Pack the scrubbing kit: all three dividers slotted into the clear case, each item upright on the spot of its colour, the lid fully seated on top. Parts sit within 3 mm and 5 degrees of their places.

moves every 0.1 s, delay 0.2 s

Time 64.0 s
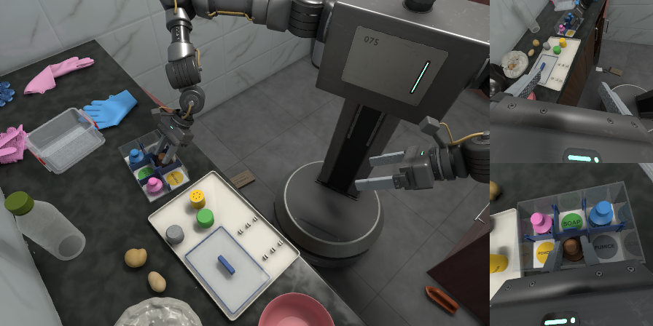C554 R434698401448574456436500577035e453619488 L565643347423559525554538575110e668625304

R513479484503512493500
R516492480503515491500
R518501479503517490500
R519502478503518489500e504479438
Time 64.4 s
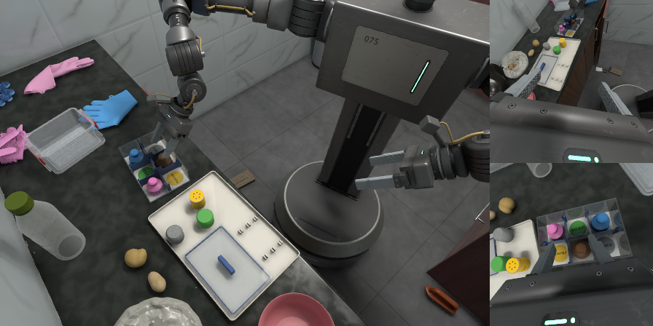C554 R438686397449578463445503584062e451611473 L565643347423559524554538575110e668625304

R520501478503518489500e508477441
R520501479503517490500e511479446
R520502479503517490500e512483453
R519502479503517490500e514484457
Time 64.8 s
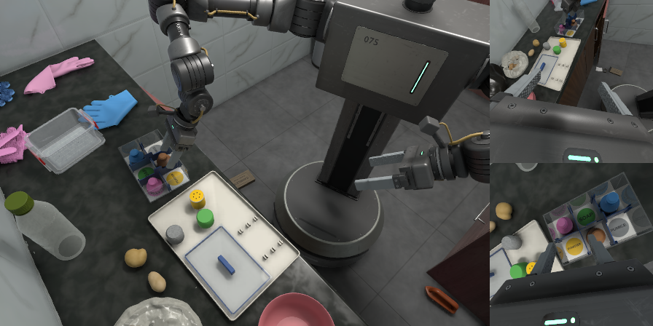C554 R446687388454586478467507594062e453603451 L565643347423559524554538575110e668625304

R519501479502517490500e515487460
R520501479502517489500e516488463
R521501478502517489500e516489466
R521502478503517489500e516494467
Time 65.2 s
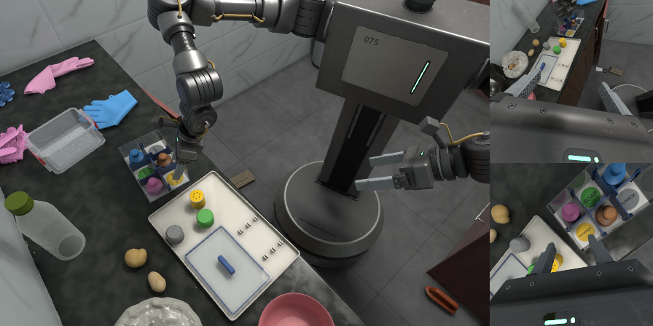C554 R453688380463592490491507599062e458597434 L565643347423559524554538575110e668625304

R521501478503516490500e515498470
R521503479503516490500e515500472
R517511483502513492500e514502475
R512519487501510494500e510508480
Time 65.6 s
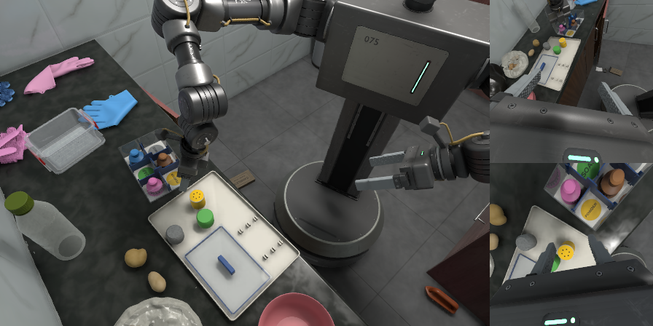C554 R461688371475597500514503599062e464596422 L565643347423559524554538575110e668625304

R507520493500506496500e504511488
R502516497
R500510500
hold
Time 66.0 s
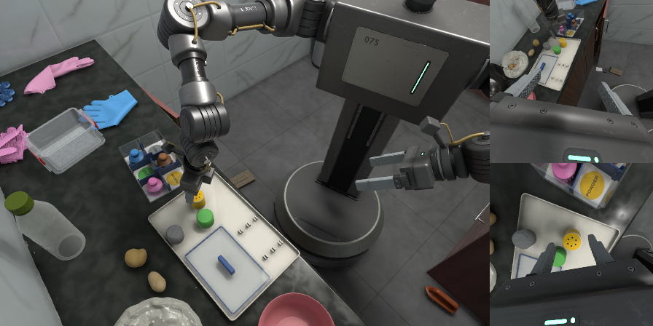C554 R465695366483598505527500596062e467599416 L565643347423559524554538575110e668625304

R500501500
hold
hold
R500500501
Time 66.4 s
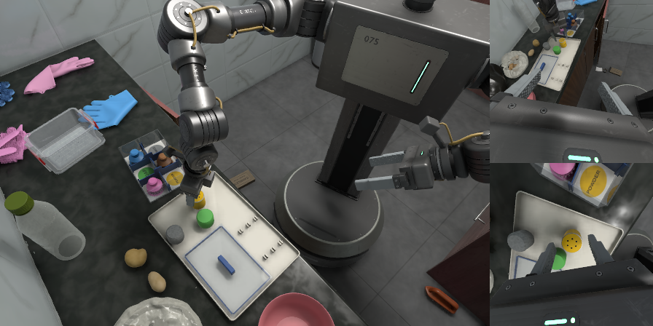C554 R465697366483599504527500596062e466600416 L565643347423559525554538575110e668625304

hold
R500503500
R500509500
R500513500501499501500
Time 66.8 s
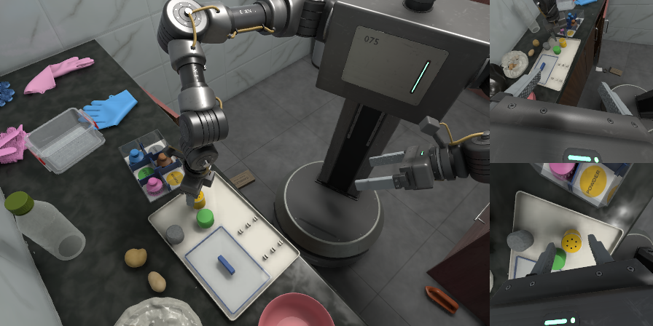C554 R465697366483599504527501596062e466600416 L565643347423559524554538575110e668625304

R500512500
R500508500
hold
hold
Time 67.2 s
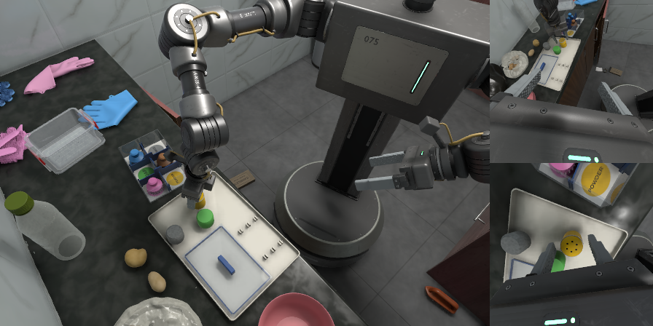C554 R465702366483598505526500597062e467603414 L565643347423559524554538575110e668625304

hold
R500499500500500500476
hold
hold
hold
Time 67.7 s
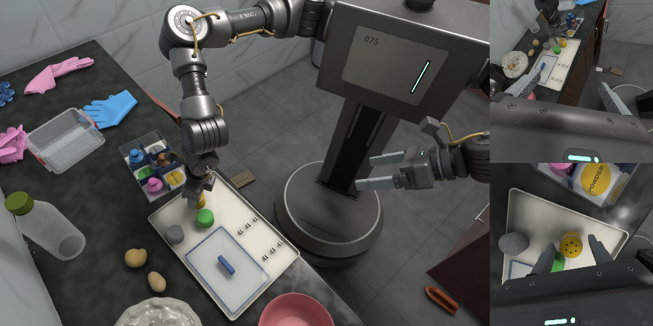C554 R465702366483598505526500597052e467603415 L565643347423559524554538575110e668625304

R500500500
hold
R500500500500500500496
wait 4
R500492500
R500483500
R500471500
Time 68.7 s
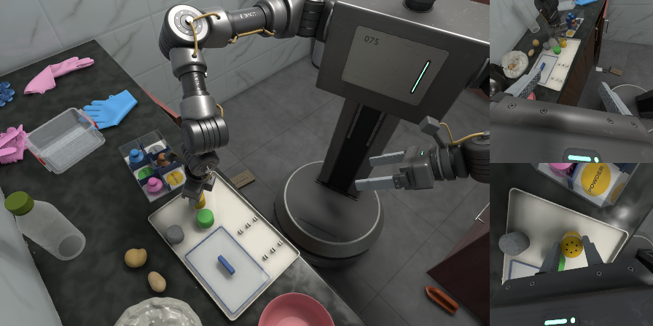C554 R465702366483598505526500597041e467603415 L565643347423559525554538575110e668625304

R500462501
R495454505
R489454513500499500500e497470522
R478468525500497500500e490478532
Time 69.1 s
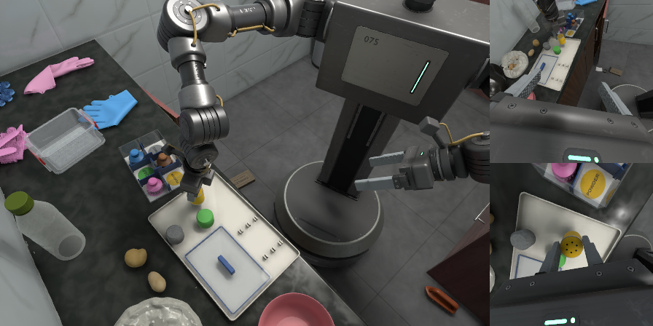C554 R465690366483598505526500597041e467595418 L565643347423559525554538575110e668625304

R467483535500496500500e483489540
R461495541500496499500e480498544
R461499540500496499500
R470508532500496500500
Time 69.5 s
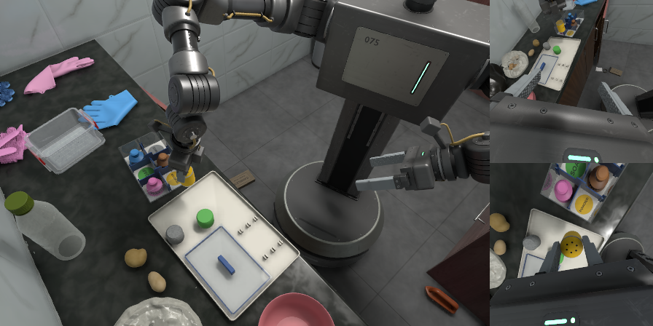C554 R456679377483598504522500598041e461589433 L565642347423559525554538575110e668625304

R480515522
R491517511
R497514503
R500508500
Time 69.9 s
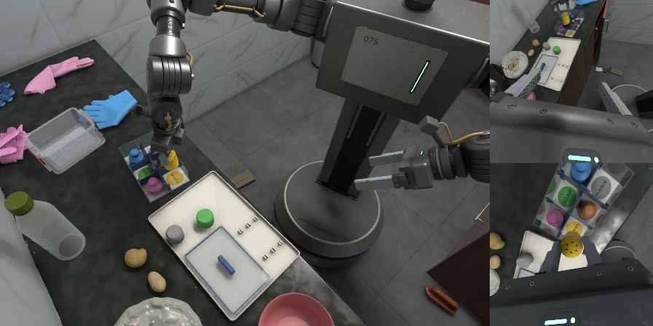C554 R445683388483598503518500598041e457593443 L565643347423559524554538575110e668625304

R500504500
hold
hold
hold
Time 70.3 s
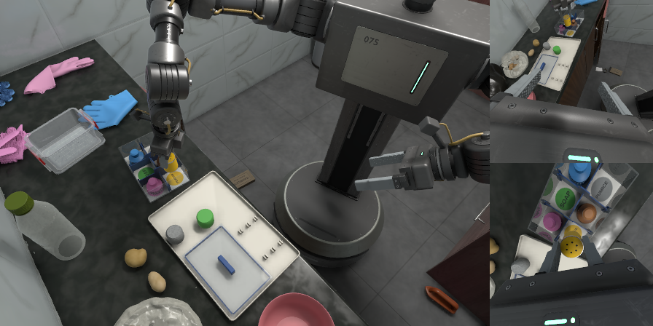C554 R444686389483598503518500598041e457594442 L565643347423559524554538575110e668625304

R500508500
R500517500
R500525501
R501526500
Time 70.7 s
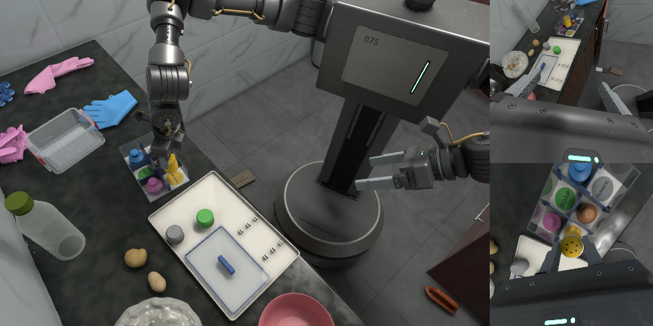C554 R444689389483598503518500598041e456596442 L565643347423559524554538575110e668625304

R501522500
R501516500
R500512500
R500510500e498511500
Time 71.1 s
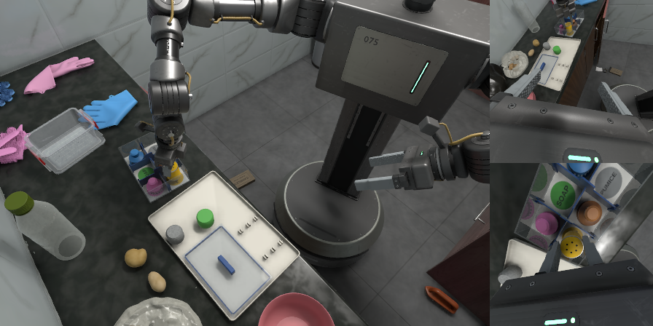C554 R444699389483598503518500598041e455602440 L565643347423559524554538575110e668625304

R500507500e498511500
R500503501e499506500
R501500500
hold
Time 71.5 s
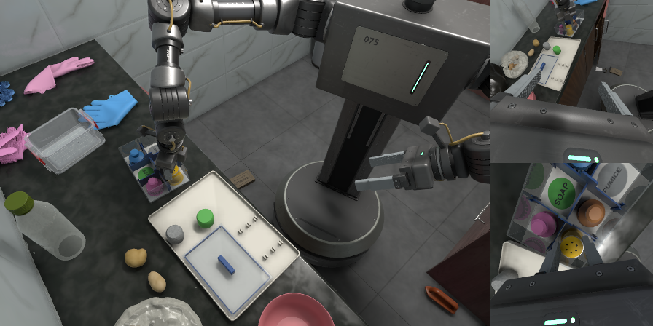C554 R444702389483598503518500598041e455605440 L565643347423559524554538575110e668625304

R501500500
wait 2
R500501500500500500510
R500501500500500500506
hold
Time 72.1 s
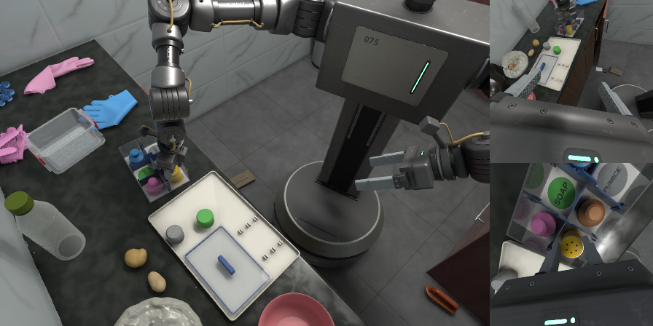C554 R445702389483598503518500598041e455605440 L565643347423559524554538575110e668625304

hold
hold
hold
R500499500
